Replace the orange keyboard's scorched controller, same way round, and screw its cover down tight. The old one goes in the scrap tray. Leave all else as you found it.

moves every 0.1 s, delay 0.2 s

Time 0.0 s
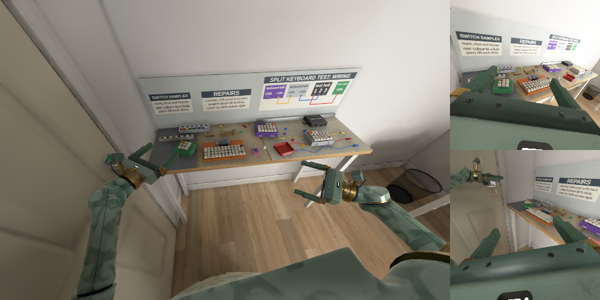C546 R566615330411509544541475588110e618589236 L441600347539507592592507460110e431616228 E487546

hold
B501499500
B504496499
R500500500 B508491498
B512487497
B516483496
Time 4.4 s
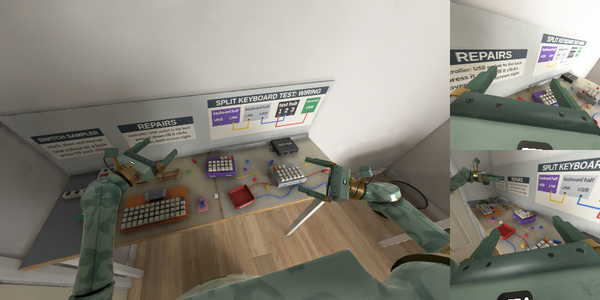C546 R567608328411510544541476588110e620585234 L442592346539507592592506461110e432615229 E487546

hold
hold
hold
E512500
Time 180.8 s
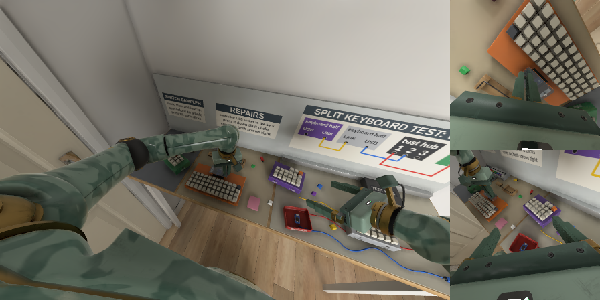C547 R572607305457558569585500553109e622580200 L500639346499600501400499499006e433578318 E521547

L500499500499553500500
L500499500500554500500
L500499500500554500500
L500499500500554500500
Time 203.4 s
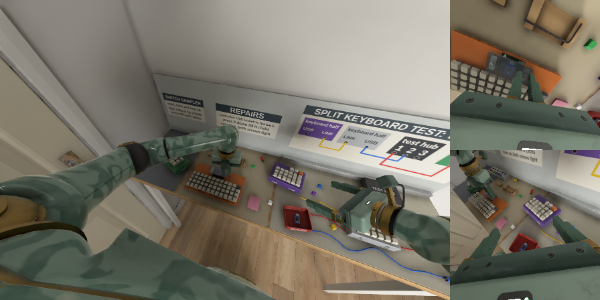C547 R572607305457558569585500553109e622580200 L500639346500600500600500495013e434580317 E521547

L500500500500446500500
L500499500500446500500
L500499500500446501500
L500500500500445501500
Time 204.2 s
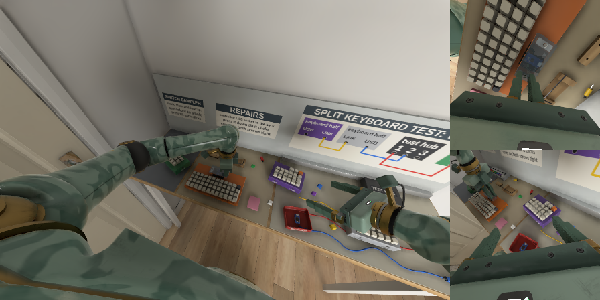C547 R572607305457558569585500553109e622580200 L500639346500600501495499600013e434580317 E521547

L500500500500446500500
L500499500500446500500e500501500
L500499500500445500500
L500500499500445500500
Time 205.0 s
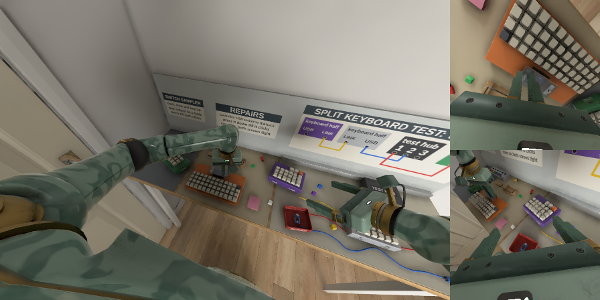C547 R572607305457558569585500553109e622580200 L500638346499600501403500475013e433578318 E521547

L499499500500449500500
L500499500500469500500
L500500500500490500500
hold
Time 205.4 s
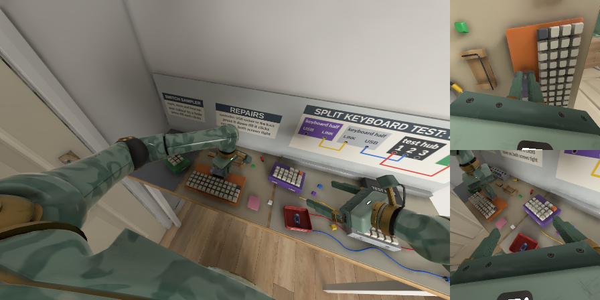C547 R572607305457558569585500553109e622580200 L500638346499600500447500415013e433577319 E521547

hold
L500499500501500500500
hold
L500500499500500500500
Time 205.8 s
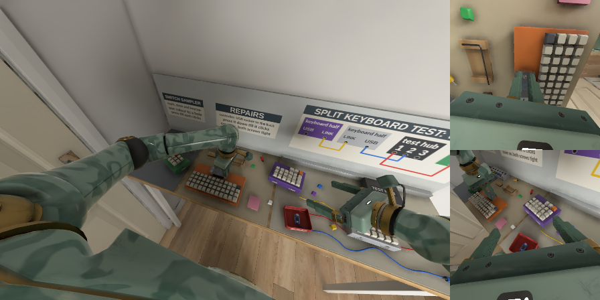C547 R572607305457558569585500553109e622580200 L500639346499600500450500413013e433577319 E521547

hold
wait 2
L500499500500523500487
L500499500500546500500
L500499500499554500500e500504497
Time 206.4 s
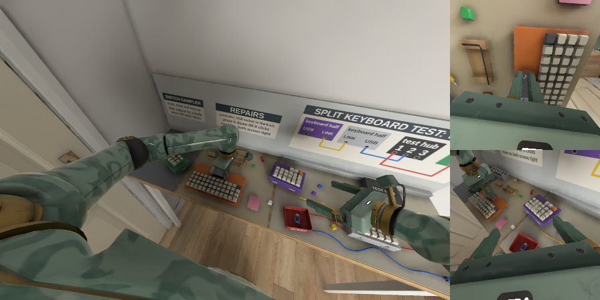C547 R572607305457558569585500553109e622580200 L500639346499600500439500421006e433577319 E521547

L500499500499555500500
L500499500500554500500
L500499500500554500500
L500499500500555500500
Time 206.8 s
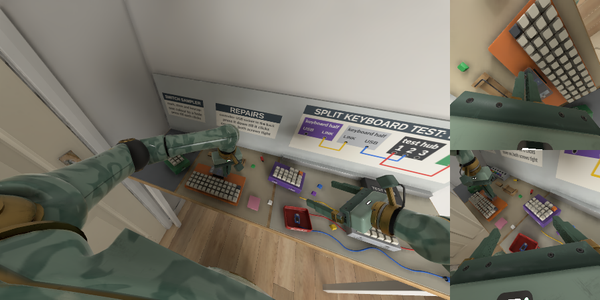C547 R572607305457558569585500553109e622580200 L500639346499600500400499492006e434579318 E521547

L500499500500555500500
L500499500500554500500
L500499500499554500500
L500499500499554500500
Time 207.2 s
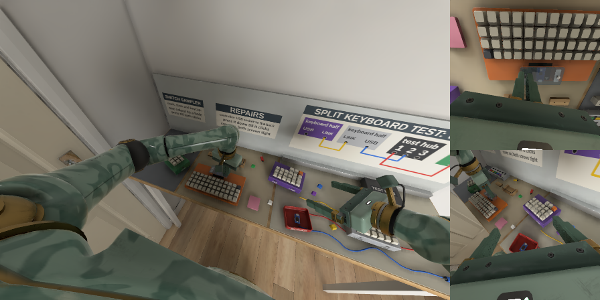C547 R572607305457558569585500553109e622580200 L500639346499600501427499569006e434579318 E521547

L500499500500554500500
L500499500500555500500
L500499500500555500500
L500499500500554500500
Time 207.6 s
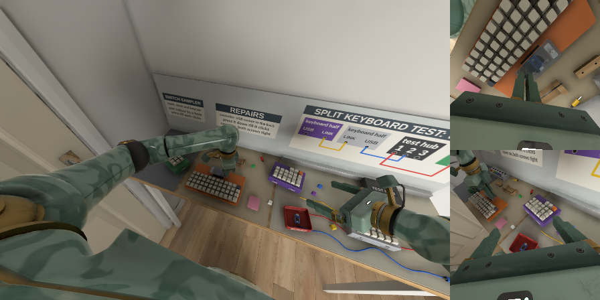C547 R572607305457558569585500553109e622580200 L500639346499600501502499600006e434579318 E521547

L500499500499554500500e500504497
L500499500499554500500
L500499500500554500500
L500499500500555499500
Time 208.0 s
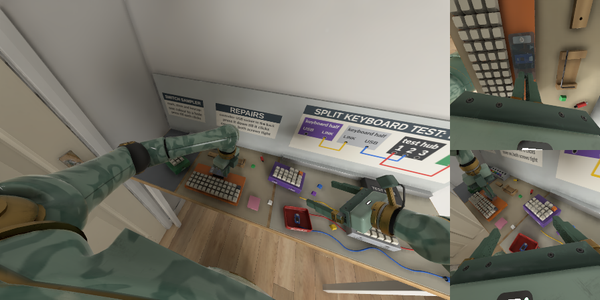C547 R572607305457558569585500553109e622580200 L500639346499600500568500573006e434580317 E521547

L500499499500555499500
L500499499500555500500
L500499499500555500500
L500499500500555500500
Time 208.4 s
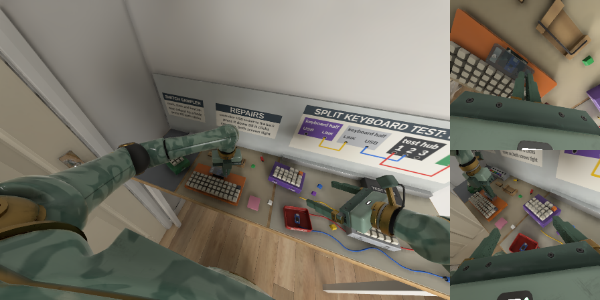C547 R572607305457558569585500553109e622580200 L500639346500600501599500488006e434581316 E521547

L500499500500555500500
L500499500499554500500
L500499499499554500500
L500499499500555500500
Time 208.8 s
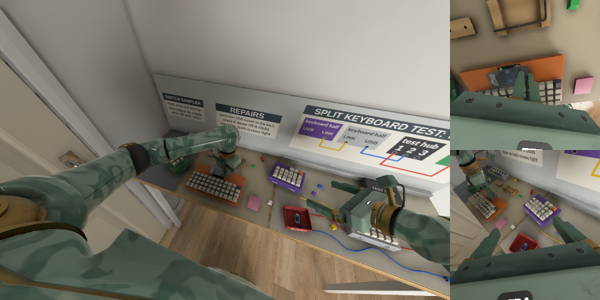C547 R572607305457558569585500553109e622580200 L500639346500600501566501425006e434581316 E521547

L500499500500551500500
L500499500500532500500
hold
hold
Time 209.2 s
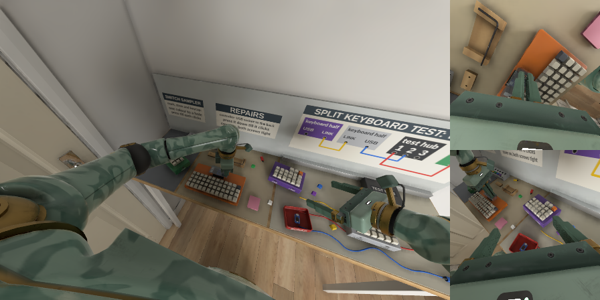C547 R572607305457558569585500553109e622580200 L500639346499600500496500400006e434581316 E521547

hold
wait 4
L499496500500500500510
L499494500500500500508
L500492500
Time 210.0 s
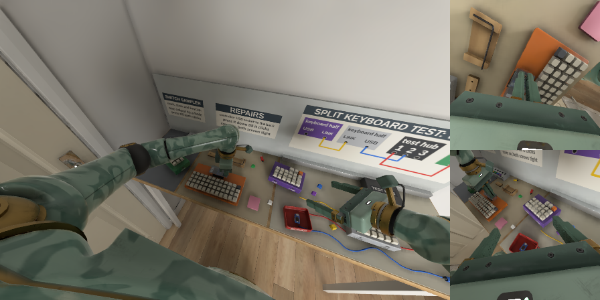C547 R572607305457558569585500553109e622580200 L500639346499600501492500400008e434581316 E521547

L500491499
L500492499
L500495500500497500500
L500498500500477500500
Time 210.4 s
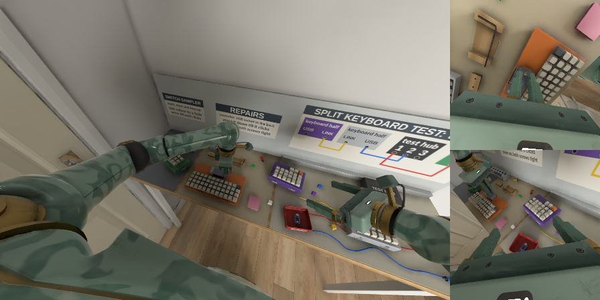C547 R572607305457558569585500553109e622580200 L500635346499600501492501400014e433579318 E521547

L500499499500456500500e500501499
L500500499500447500500
L500500500500446500500
L499499500500446500500
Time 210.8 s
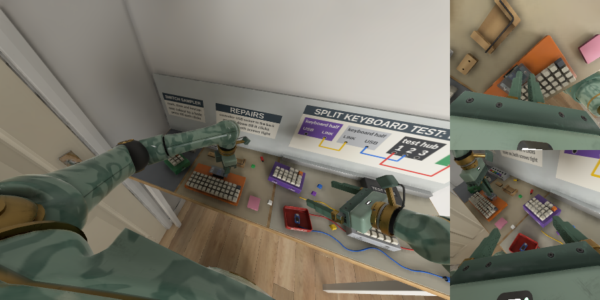C547 R572607305457558569585500553109e622580200 L500634346499600500536500407014e433579318 E521547

L500499500501446500500
L500500500501445500500
L499500499500449500500
L499500499500469500500
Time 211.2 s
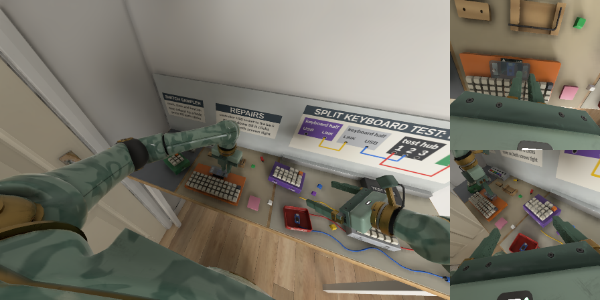C547 R572607305457558569585500553109e622580200 L500634346500600501593500464014e433578318 E521547

L500499500500489500500
L500499500
hold
hold
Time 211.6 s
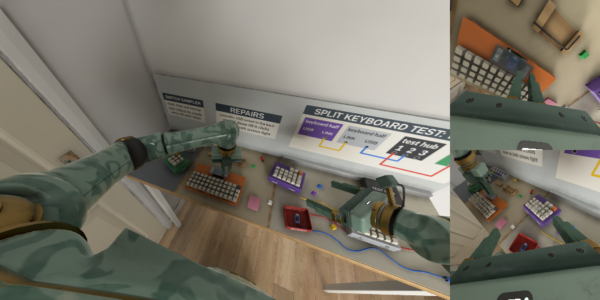C547 R572607305457558569585500553109e622580200 L500634346500600500600500503014e433577319 E521547

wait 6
L500500499
hold
hold
L500500500
hold
L500500500500498500500
L500499500500483500500
L500499499500467500500
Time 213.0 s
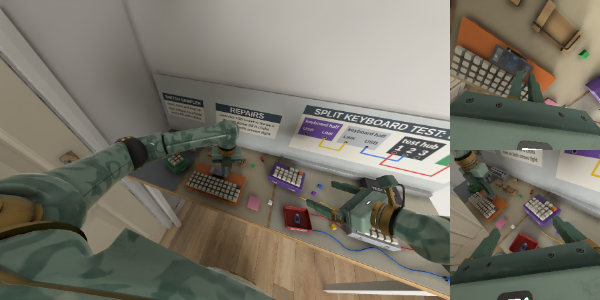C547 R572607305457558569585500553109e622580200 L500635346500600500600500502014e433577319 E521547

L500499499501461500500
L500500500501460500500
L499500500500459500500
L500500500500461500500
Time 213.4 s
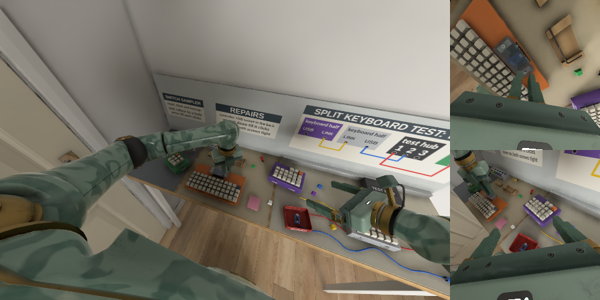C547 R572607305457558569585500553109e622580200 L500634346500600501591500542014e433577319 E521547

L501499501500470499500
L502498502501477498500
L503498504503472497500e498503498
L505497506503465495500
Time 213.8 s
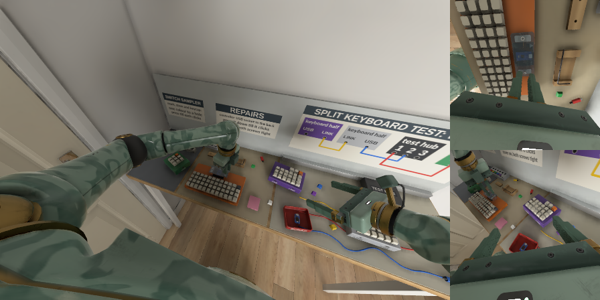C547 R572607305457558569585500553109e622580200 L500634346500600501555499584014e432576319 E521547

L505497507503461493500
L505497507503459492500
L505497507502459492500
L505497507501459491500
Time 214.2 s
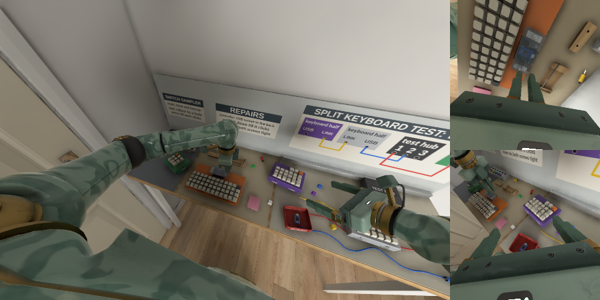C547 R572607305457558569585500553109e622580200 L502633349507599508499492600014e431577319 E521547

L506498507500460490500
L505499507499460489500
L505500507498460488500
L505501507498460488500
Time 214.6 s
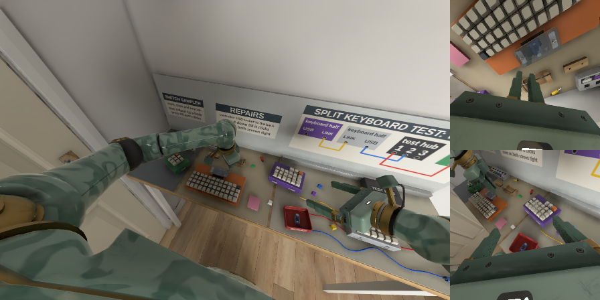C547 R572607305457558569585500553109e622580200 L505632352514598516440496580014e429578317 E521547

L506502507497461487500
L506503507496461486500
L505503507496461486500
L505503506495461485500
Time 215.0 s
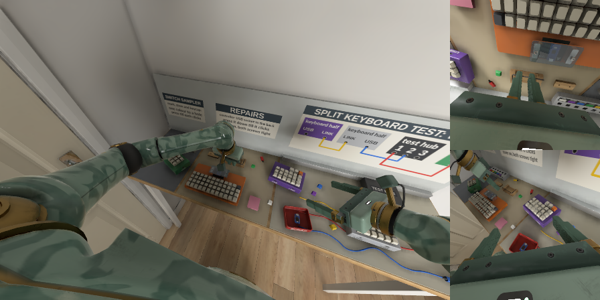C547 R572607305457558569585500553109e622580200 L507633356521595523406514531014e429582315 E521547

L505503507494462484500
L505504507494463483500
L506504506493463483500
L506504506493463482500
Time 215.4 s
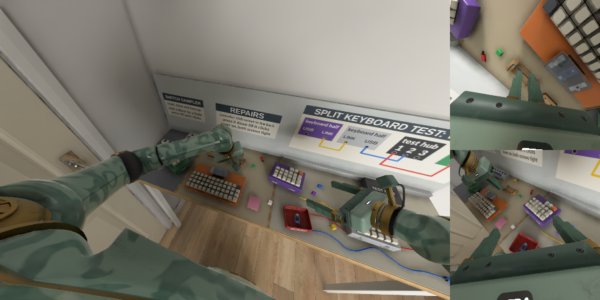C547 R572607305457558569585500553109e622580200 L509635359527592529408534479014e429586312 E521547

L505504506493466483500
L504503505493471484500
L503502504494479488500
L502502503497487492500
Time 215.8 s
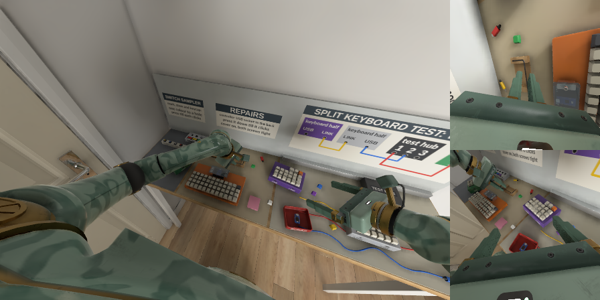C547 R572607305457558569585500553109e622580200 L512637362534587537450550429014e430594305 E521547

L501501501499493496500
L500500500499497498500
hold
hold
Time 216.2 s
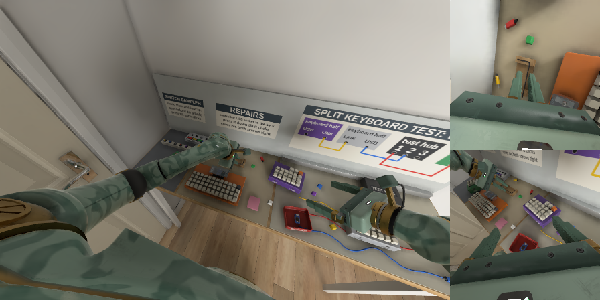C547 R572607305457558569585500553109e622580200 L512638363537584539470550419014e431595304 E521547

hold
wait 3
L500503500
L501508501
L502513502500499501500
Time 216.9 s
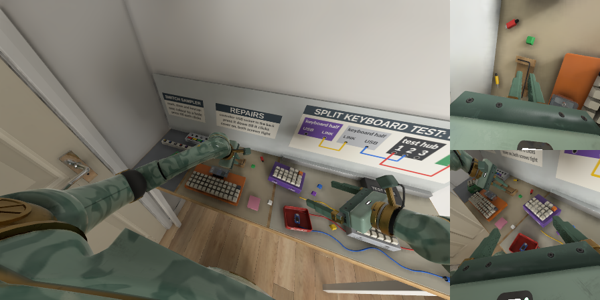C547 R572607305457558569585500553109e622580200 L512638363537584539470550419014e431596304 E521547

L503516503
L503513503
L502508503501500500500
L502504502
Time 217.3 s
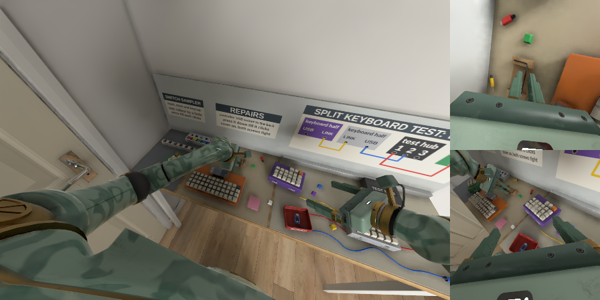C547 R572607305457558569585500553109e622580200 L513644364536585539470550419014e433597303 E521547

L502502501
hold
hold
L500501500500500500487
